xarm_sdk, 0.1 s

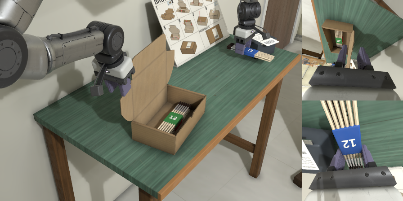R -66 -558 59, 0 1 -100, 11 99 1, 46. L 39 185 236, 1 -28 -96, 100 5 0, 30. Base. Camera -476 836 770, 44 -69 -58, -85 -53 -1
right.set_servo_cartesian([-65.8, -558.1, 59.1, 179.7, 0.2, 173.9])
right.set_gripper_position(416)
left.set_servo_cartesian([38.9, 184.8, 235.5, -179.8, 16.0, 93.0])
left.set_gripper_position(275)
base.move(0.0, 0.0, 0.0)

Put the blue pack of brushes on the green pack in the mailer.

right.set_servo_cartesian([-65.5, -533.1, 99.8, 179.4, 0.1, 177.9])
right.set_gripper_position(381)
left.set_servo_cartesian([38.6, 185.3, 235.6, -179.8, 16.0, 93.0])
